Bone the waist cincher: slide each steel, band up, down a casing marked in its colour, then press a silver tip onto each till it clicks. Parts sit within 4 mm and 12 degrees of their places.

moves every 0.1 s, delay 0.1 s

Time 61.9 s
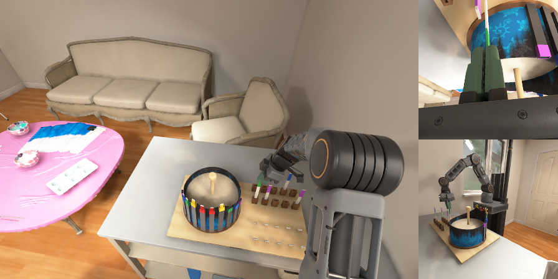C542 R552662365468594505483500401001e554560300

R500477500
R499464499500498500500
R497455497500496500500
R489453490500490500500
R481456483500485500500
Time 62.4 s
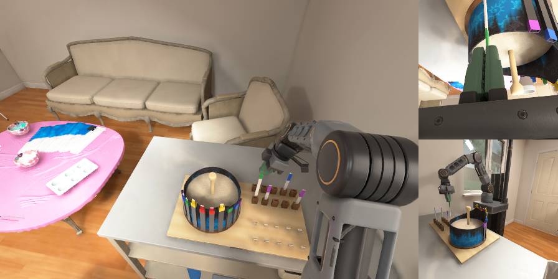C542 R551646364467594504487500401001e553555293

R475463479500482500500
R473468477500481500500
R472473475500481500500
R471476474500481500500
R469476474500481500500
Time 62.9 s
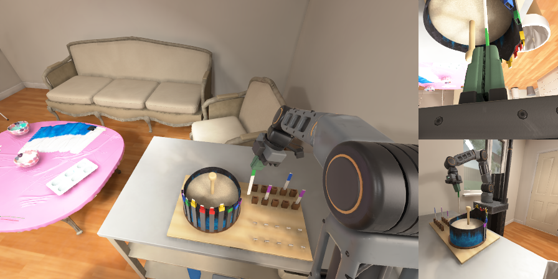C542 R537628353468595494520500402001e547547279

R468477473499481500500
R469480473499483500500
R472485476500486500500
R479495483500491501500
R487504490
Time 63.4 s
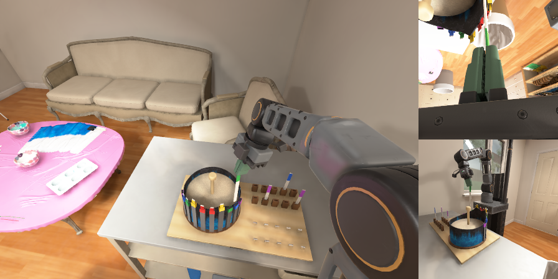C542 R521617339472595485548500413001e543544268

R494507496
R498504499
R500502500
R501501500
hold
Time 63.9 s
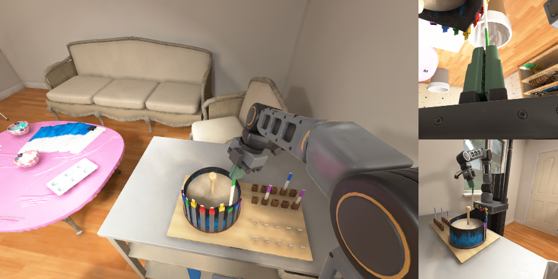C542 R519620338471595484550500413001e542543267

R500500500500499500500
R500500500
hold
hold
R500503500
R501506500499500501500
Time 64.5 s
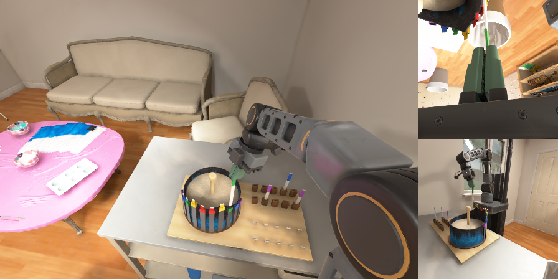C542 R519620338472595484550500414001e542543267

R501512499
R500518500
R499527500
R500535500
R501539500
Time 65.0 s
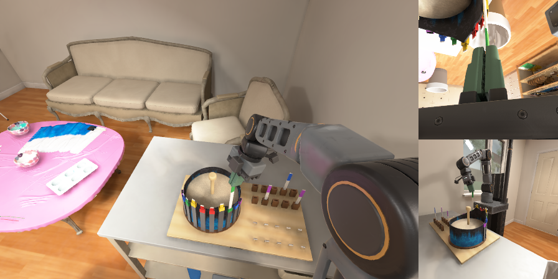C542 R519630337471594483551500414001e542544270

R501540500
R500540500
R500540501
R500538500
R500534500
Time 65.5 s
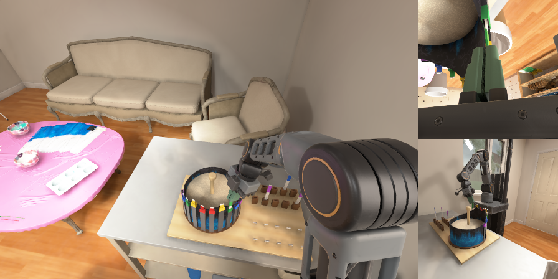C542 R519652337471594483551500414001e541548281

R501524500500501500500
R501514500500501500519
R501507501
hold
hold
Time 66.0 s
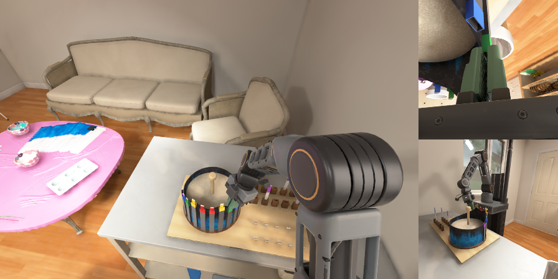C542 R519661337470594483550500413008e540552289

hold
hold
R500500500
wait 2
R500490500
R502481501
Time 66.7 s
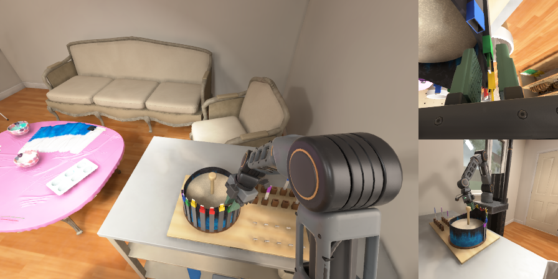C542 R519661337471594483550500413020e540552289

R511480506500502500500
R523486513500505500500
R535493520500509500500
R543498524500512500500
R547500527500514499500
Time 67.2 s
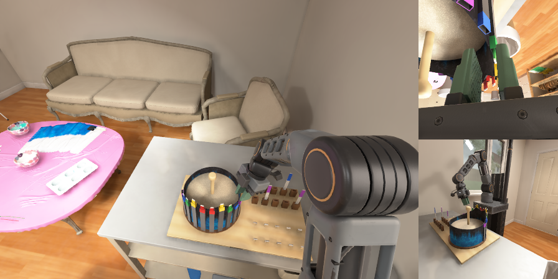C542 R530653344469594486541500409020e544550286

R548501528500516499500
R548501528500516499500
R548501527500517500500
R548501528501517500500
R548501528501516499500
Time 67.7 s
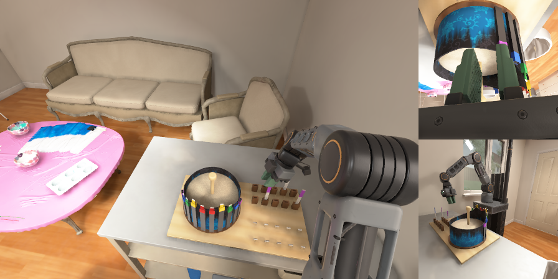C542 R556654358466594495513500401020e554556294

R548501527500515499500
R547501527500515499500
R543502525500513499500
R537503522500510499500
R526507515501506500500
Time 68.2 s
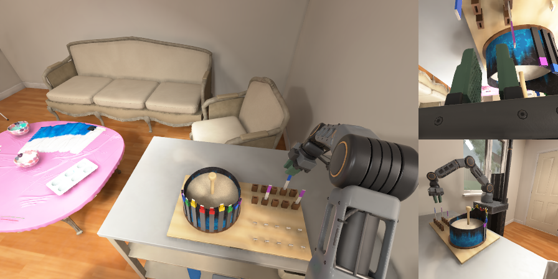C542 R580654372468595504487499401020e566565301

R514509508501503500500
R505507503
hold
hold
hold
R499503501
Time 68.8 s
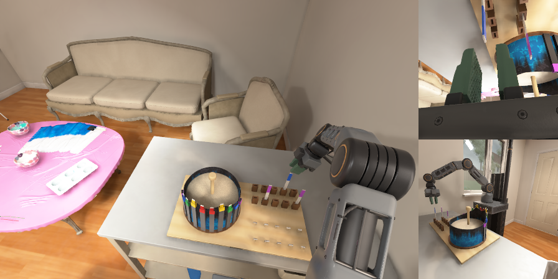C542 R586657375468594506483500402020e570570305

R499507503
R499509503
R499510502
R499512501
R500515500500500500480
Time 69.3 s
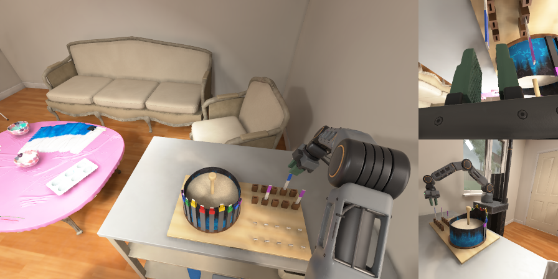C542 R586661376468595506483500402020e570572306

R500513500
R500507500
R500503500
hold
hold
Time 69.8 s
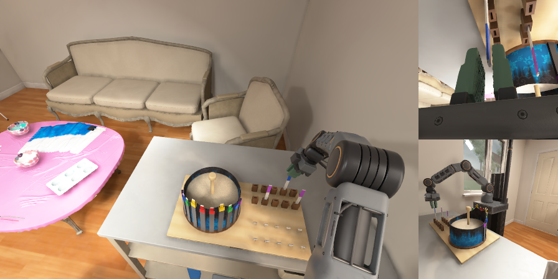C542 R586666376468595506483500402008e571574308

hold
hold
hold
R500490500
R500479500
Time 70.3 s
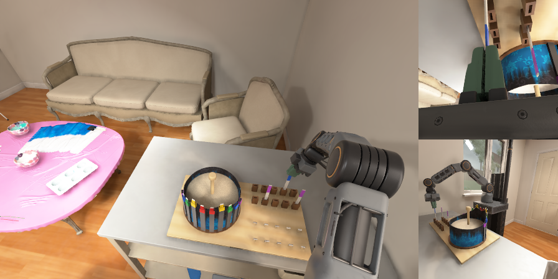C542 R586666376468594506483500402001e571574308

R500471500
R498469498
R491471491500496500500
R483475481500491500500
R474479473500487500500
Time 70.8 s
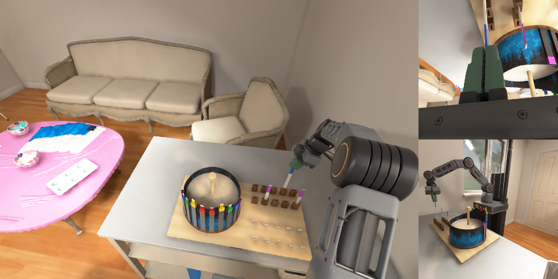C542 R583651373468595505487500401001e568568303

R469481469500484500500
R467482469500482500500
R467484471499482500500
R468485474499482500500
R468485476500482500500
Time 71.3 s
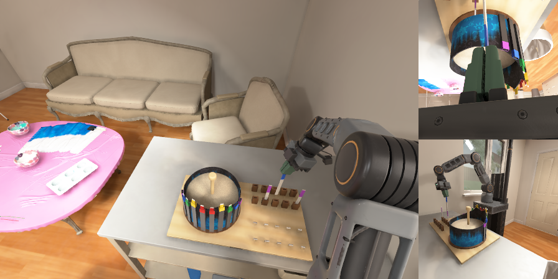C542 R567641358468595495516500401001e559555291

R466485478500482500500
R465485481499482500500
R463485484499481500500
R462484485500481501500
R459483486500482501500
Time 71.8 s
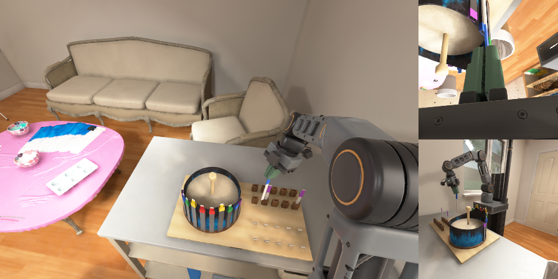C542 R548633348472595484549500413001e550548281

R458483488500483500500
R460485490499485500500
R464488492499488500500
R474495495500492501500
R483502497500496501500
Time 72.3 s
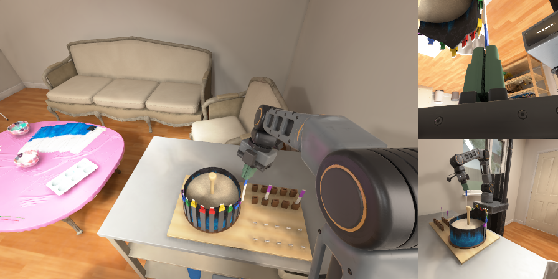C542 R528625342478595477571499429001e543546276

R492504499
R498504500
hold
hold
hold
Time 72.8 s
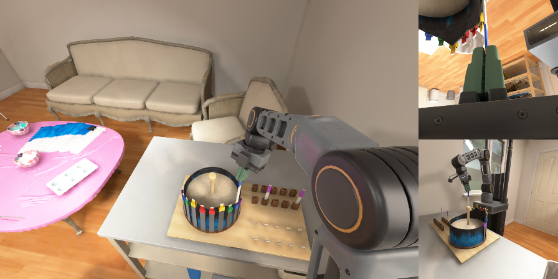C542 R525627342477594476572500431001e542546276

R500503500
R501507500499500501500
R501512501
R500518501
R500527500
R500534500
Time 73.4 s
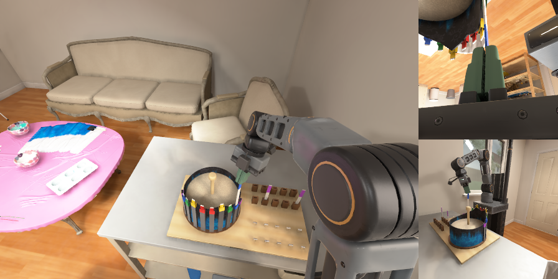C542 R525632342476594475572500430001e542547279

R500536500
R500533500
R500532500
R500532500
R500533500
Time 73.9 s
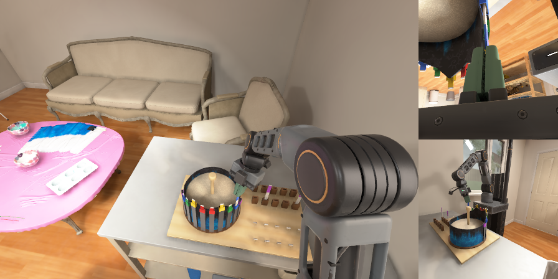C542 R525650342476594475572500431001e541551288

R500532500
R501524500
R501514500501500500519
R501506500
R500502501
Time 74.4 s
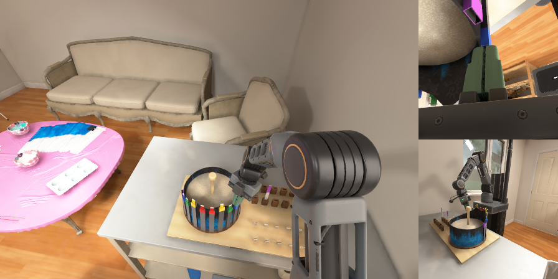C542 R525664342476594476572500431001e541556295

R500501501
hold
hold
hold
hold
R500491500
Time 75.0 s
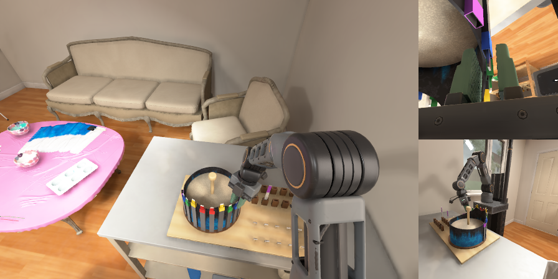C542 R525665342476594476572501431019e541556296

R501483500500501500500
R508481504500505500500
R517485509499510500500
R528490517500519500500
R536494521500527500500
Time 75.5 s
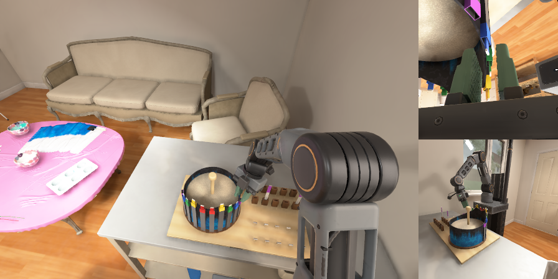C542 R530657345474594478564500423019e543554292

R540497523500532499500
R540499523500534499500
R540499523500534500500
R540500523500533500500
R536504521500528499500
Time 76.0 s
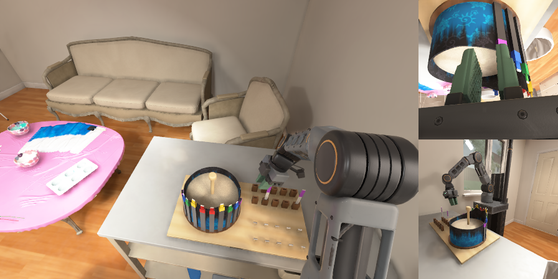C542 R551656357467594497509500400019e552555294

R529508517500521499500
R518511510500512500500
R509512505501505500500
R503508501
hold
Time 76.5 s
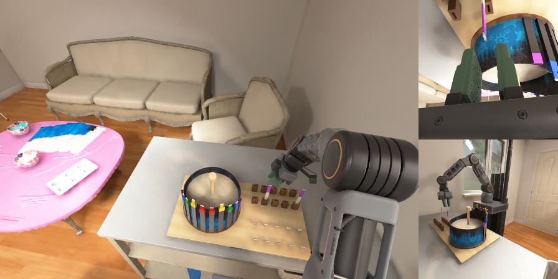C542 R562661363468594506482500402019e558559297

hold
hold
R499507502
R498515503
R499519502
R500517501500500500480
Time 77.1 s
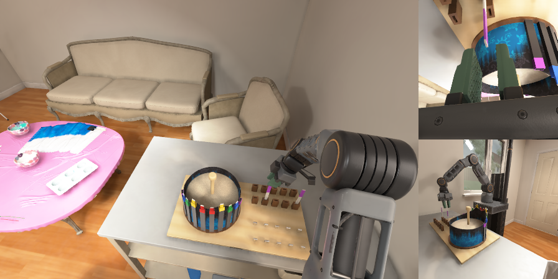C542 R561664363468594506482500402019e559561299

R500512500
R500506500
R500503500
hold
hold
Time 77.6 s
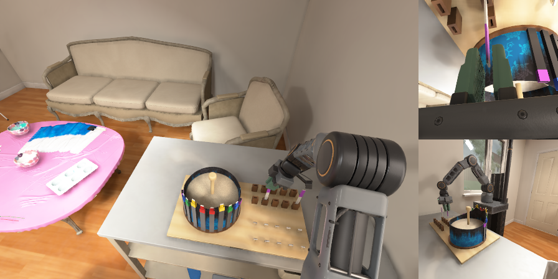C542 R561669364468594506482500402008e560564302

hold
hold
hold
R500490500
R500479500
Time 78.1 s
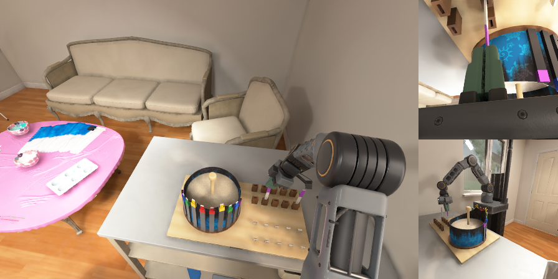C542 R561669363468594506482500402001e560564302

R500467499500499500500
R498460499500495500500
R491459496500485500500
R484462492500474500500
R478468489500467500500
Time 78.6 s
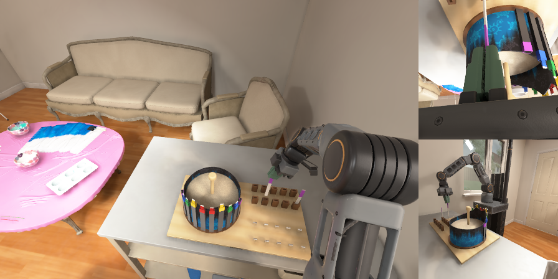C542 R559651362467595501497500400001e557557295

R474474487500465500500
R471480486500465500500
R470483485500465500500
R469484485500465500500
R468485485500466500500
